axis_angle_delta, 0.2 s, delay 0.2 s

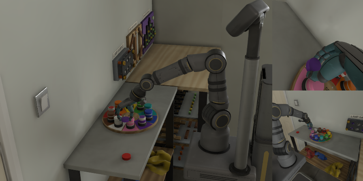R 475 57 85, 1 1 -100, 99 12 1, 32, tips 13 17 104, 18 61 105, 3 62 105. Base. Camera -4 1459 952, 26 -86 -44, -96 -27 -4

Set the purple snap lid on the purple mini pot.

position: -5.6 -7.5 -0.5; rotation: -0.05 0.02 -1.00 10.5; gripper: 1.6; thumb: 0.3 3.3 -1.2; index: -0.1 -2.1 -0.6; middle: 0.0 -1.1 -0.4
base: 0.0 0.0 0.0
